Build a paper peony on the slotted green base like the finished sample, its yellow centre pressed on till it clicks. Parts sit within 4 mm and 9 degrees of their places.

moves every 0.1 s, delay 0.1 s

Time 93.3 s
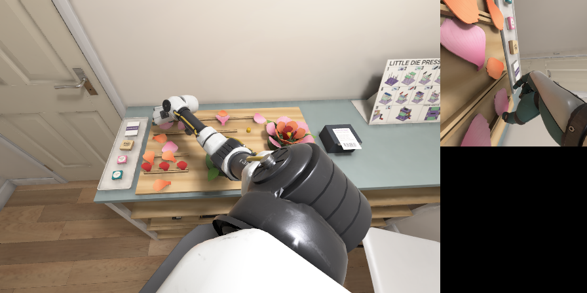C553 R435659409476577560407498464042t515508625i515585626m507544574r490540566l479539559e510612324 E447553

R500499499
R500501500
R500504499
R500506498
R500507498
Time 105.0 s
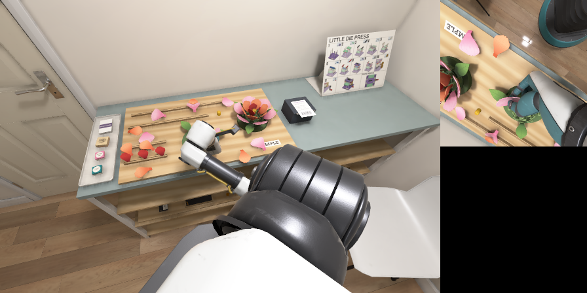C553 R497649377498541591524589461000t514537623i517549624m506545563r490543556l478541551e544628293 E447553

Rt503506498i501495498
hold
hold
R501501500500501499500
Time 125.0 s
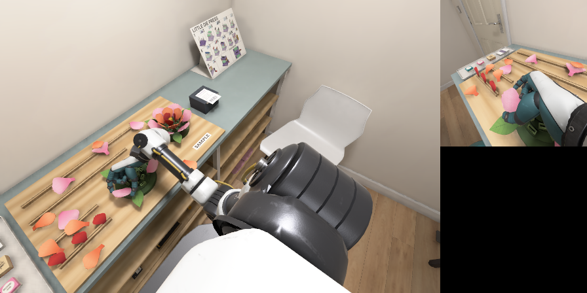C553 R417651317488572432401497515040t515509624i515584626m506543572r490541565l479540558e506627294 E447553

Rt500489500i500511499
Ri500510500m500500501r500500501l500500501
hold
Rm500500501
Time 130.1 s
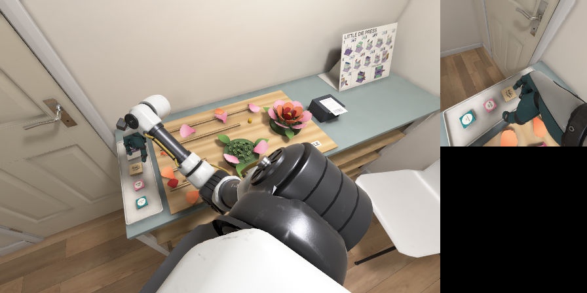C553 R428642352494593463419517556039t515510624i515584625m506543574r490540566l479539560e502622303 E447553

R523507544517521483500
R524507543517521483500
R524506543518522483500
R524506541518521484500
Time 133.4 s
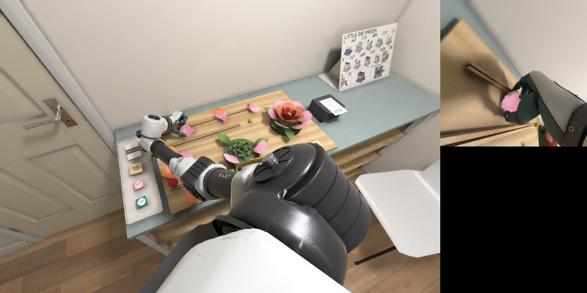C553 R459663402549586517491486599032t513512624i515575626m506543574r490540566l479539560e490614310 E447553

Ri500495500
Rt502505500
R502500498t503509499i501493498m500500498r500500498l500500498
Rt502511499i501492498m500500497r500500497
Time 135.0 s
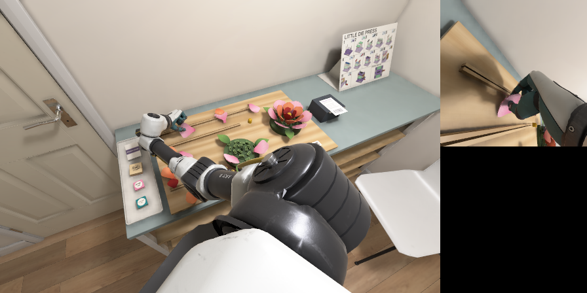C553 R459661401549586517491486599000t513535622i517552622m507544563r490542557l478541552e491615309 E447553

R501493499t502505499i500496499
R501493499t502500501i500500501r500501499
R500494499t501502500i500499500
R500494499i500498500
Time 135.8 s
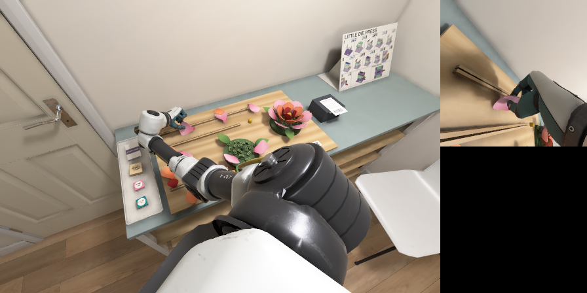C553 R459657401549586517491486599000t515536623i517552623m507545563r490543556l478542551e491615309 E447553

R500495499i500498500
R500496499t500503499i501497500
Ri501496499
R501496499t500504499i501495499
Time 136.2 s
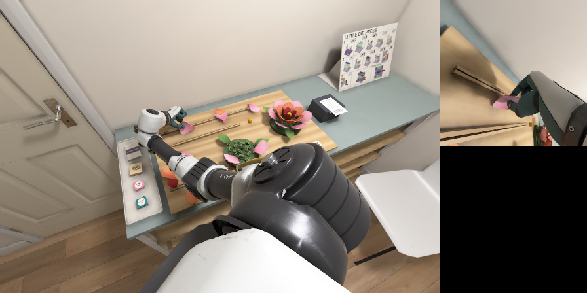C553 R459656402549586517491486599000t515536623i517551624m507545564r490543557l479542552e491615309 E447553

R501488498i500496499
R502479498t499505499
R509468494i500496499
R517462490
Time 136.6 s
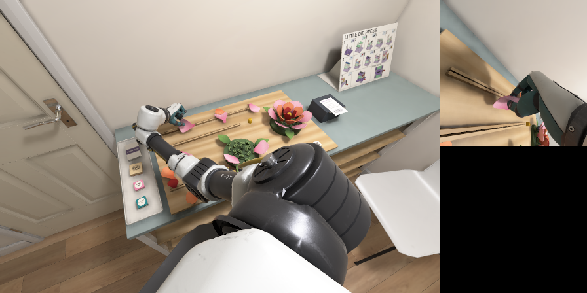C553 R461649401549586517491486599000t514536623i517551624m507545564r490543557l479542552e493616309 E447553

R521463488t500506498i501495498
R521469488t500508498i501493498r500500499
R513481492t501509497i502492497l500500499
Rt501507498i501493498m500500499
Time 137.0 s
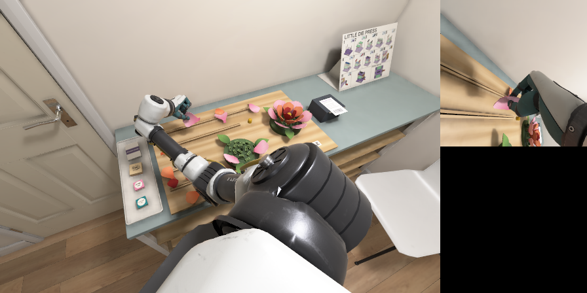C553 R468637397548586517491486598000t513537623i517550625m507545564r490543557l478542552e499619308 E447553

Rt501505498i501495498
hold
Rm500500501
R506499498496499503500t500507498
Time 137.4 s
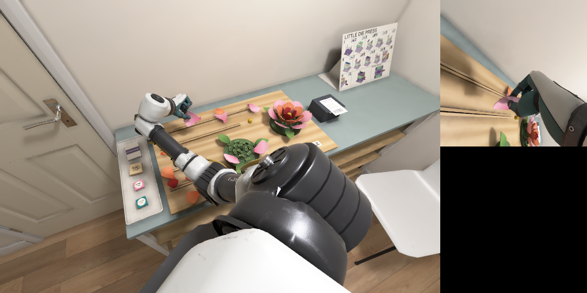C553 R468637397549586517491486599000t514536623i517550625m507545563r490542556l478542551e499619308 E447553

R515500496489497507500
R524501495483495510500
R528502494479494512500t501507498i501493498
R529501491477493512500t501509498i501491497m500500499
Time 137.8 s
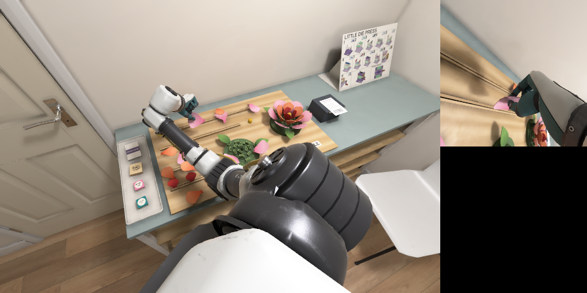C553 R476639395537593501485505599000t513537623i517551625m507545564r490542556l478542551e511619314 E447553

R528500489477492511500t501510497i501490496
R526499487477491510500t502512496i502489495r500501500
R525498486477491509500t502514495i502487494
R525496485478492508500t502516494i502486493
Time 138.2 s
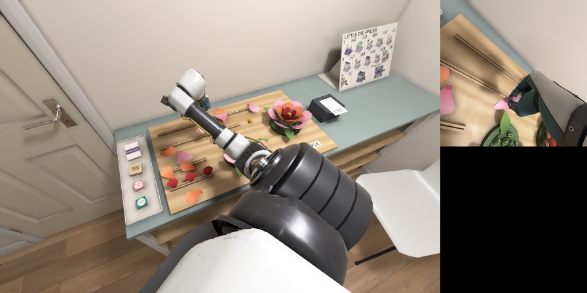C553 R486639390526593475471533590000t513537623i517549624m507545563r490543556l478542551e533612325 E447553

R526496483477492508500i503486494
R526496480476493508500t503515495
R527495478476494508500
R527500478477495508500
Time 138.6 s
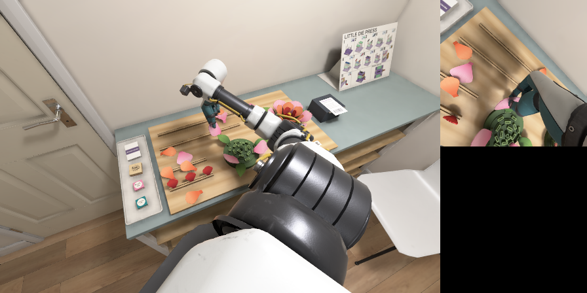C553 R497638381521583448458556572000t512538623i517549625m507545563r490543556l478542551e555595333 E447553

R525510479479496508500
R518519484484498506500
R508523492
R500518497t504512496i502489495
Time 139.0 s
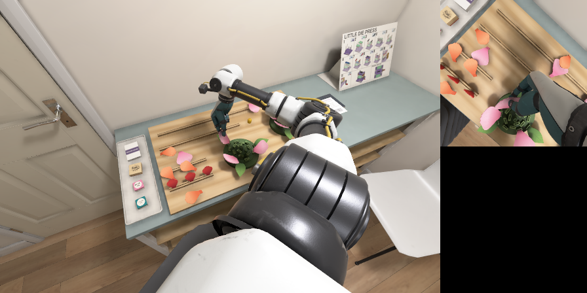C553 R504644374518571432450566556000t512538623i517549625m507545563r490543556l478542551e562588333 E447553

R498509498t504507498i501494498r500500499
Rt504505498i501496498
Ri501495498
Rt502506498r500500501
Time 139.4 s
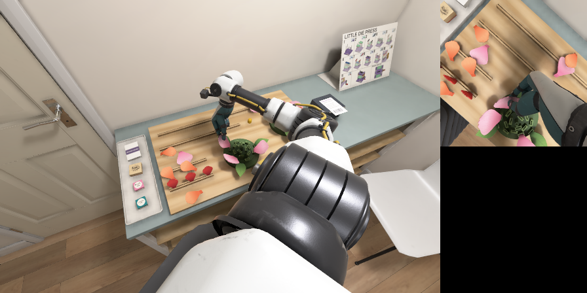C553 R504647374517571432451566557000t514537623i517550625m507545563r490543556l478542551e562590332 E447553

Rm500500501l500500501
R499501500498500500500
R498504501497500499500
R497504500497499499500
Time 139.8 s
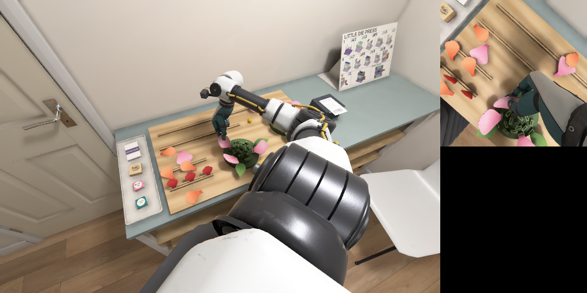C553 R504648374518570430451567555000t514537623i517550625m507545564r490543557l478542552e559593332 E447553

R498503499499499499500
R499502499
R500502499
R500502499
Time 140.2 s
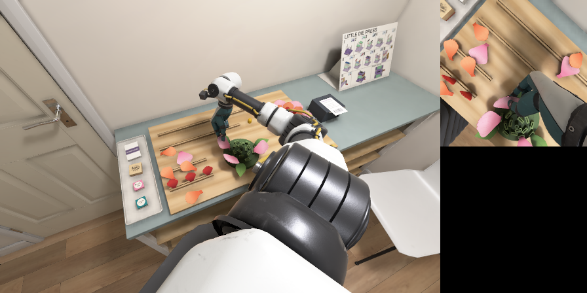C553 R504649374519569430451568554000t514537623i517550625m507545564r490543557l478542552e557595332 E447553

R500502499
R500503499
R500503498
R501503498
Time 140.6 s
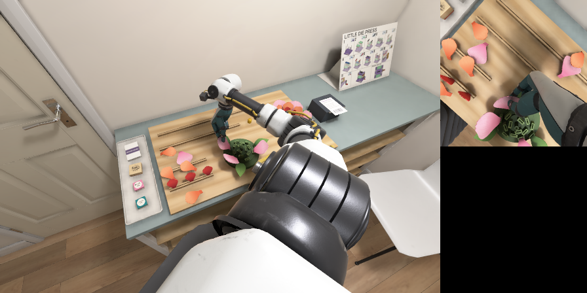C553 R504651374519569430451568554000t514537623i517550625m507545564r490543557l478542552e556596331 E447553

R501503499
hold
hold
hold
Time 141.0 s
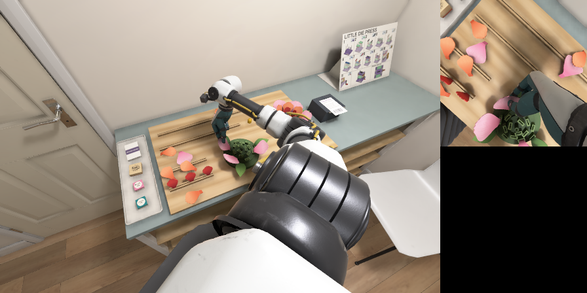C553 R504652374519569430451568554000t514537623i517550625m507545564r490543557l478542552e556597331 E447553

Rt501504499i500496498
Rt500502500i500499500
Rt500499500i500501500
Rt500497500i500503500
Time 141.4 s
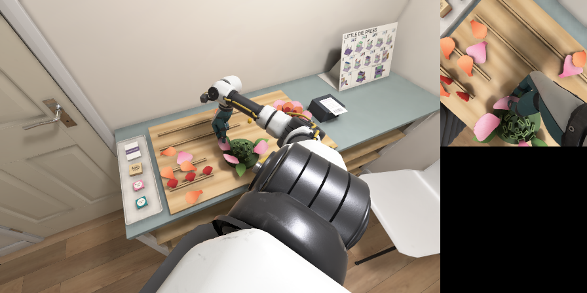C553 R504652374519569430451568554000t513536624i517551625m507545564r490543557l478542552e556597331 E447553

Rt500495500i499505500
R500498498t501493500i498512500m500501503r500500503l501498503
Rt502496500i499509500m500499506r500498506l500499503
Rt501500500m500499504r500499504l500498505
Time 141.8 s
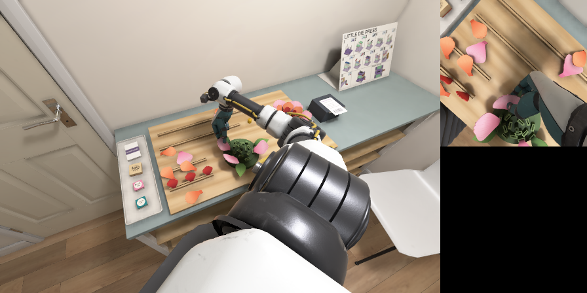C553 R504652374519569430451568554009t514530624i516561625m507545567r490542560l478541554e557597331 E447553

Ri500502501m500497505l500500503
Rt500501501m500499504r500500502
Rm500499503l500500502
Rm499500502
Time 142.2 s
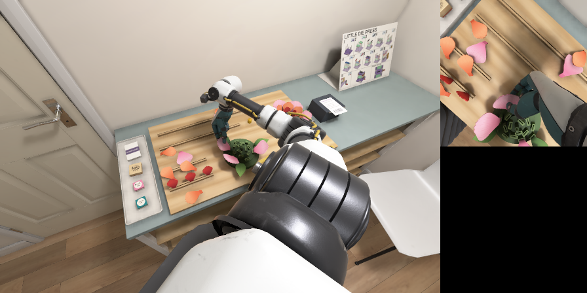C553 R504652374519569430451568554007t515531625i516563626m507543573r490542563l478540558e557597331 E447553

Rm499501502r500500502
Rl501500501
R498496504r500499501
R495491511r500499501l501499501
R492480515t500489500i499511500
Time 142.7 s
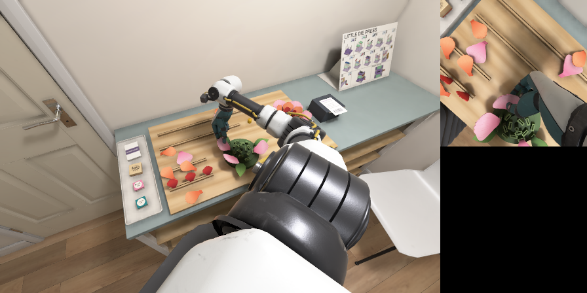C553 R504651375519569430451568554008t515531625i516563626m506544574r490541565l479540559e554597332 E447553

R493467513t500482500i499518500
R496469508500500499500
R499486502
R500500498
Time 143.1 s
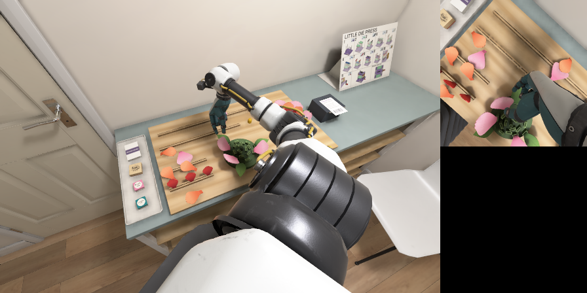C553 R502641380519569430451569554033t514514625i515580626m506544574r490540566l479539560e551595335 E447553

R500503497
R500500498
hold
hold
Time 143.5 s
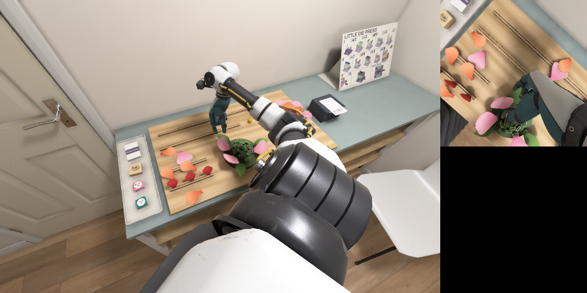C553 R502643380519569430451569554035t514513625i515581626m506544574r490540566l479539560e550595334 E447553

B499498505
B495491518
B490483534
B488477545
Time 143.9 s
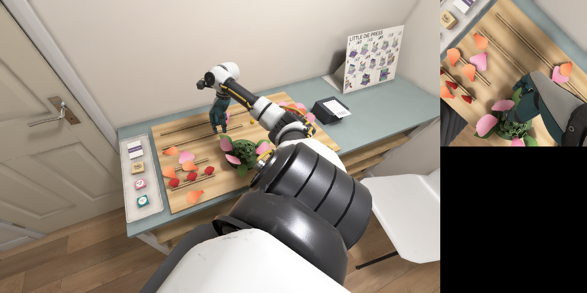C553 R503642381519569430452569554035t514513625i515581626m506544574r490540566l479539560e552595336 E447553

B487476547
B489480541
B493487526
hold
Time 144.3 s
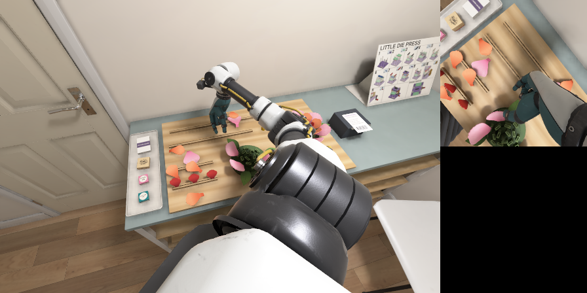C553 R501643379519569430451569554035t514513625i515581626m506544574r490540566l479539560e548595333 E447553

hold
hold
hold
hold
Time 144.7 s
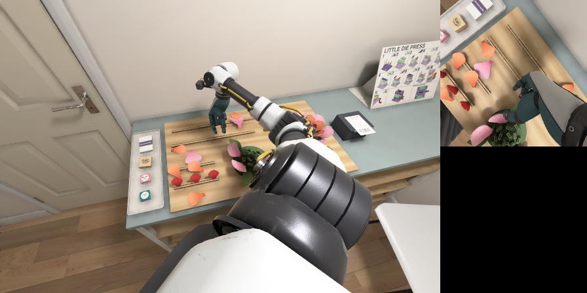C553 R502642380519569430452569554035t514513625i515581626m506544574r490540566l479539560e551595335 E447553

hold
hold
hold
hold
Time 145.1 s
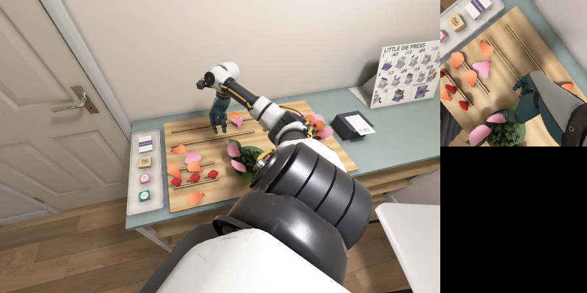C553 R501643380519569430451569554035t514513625i515581626m506544574r490540566l479539560e550595334 E447553

R510499508503508496500
R521501519507518492500
R531502527510525489500
R534502529511527488500
